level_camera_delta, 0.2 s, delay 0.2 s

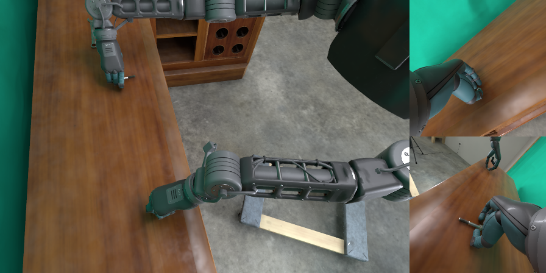R -199 662 587, 0 100 -2, 28 -1 -96, 15, tips 17 26 107, 17 68 108, 6 44 74, -10 40 66. L -11 648 178, 1 100 0, 98 -1 21, 12, tips 16 -38 121, 23 -66 124, 6 -65 123, -10 -41 63. Base. Camera 1629, 11 85 51, 99 -13 0

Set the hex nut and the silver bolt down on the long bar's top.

R503450514500500500501t500500500i500500500m500500500r500500500 L516442504500500500515t499512503i501499501m500497502r500500503 B500500500
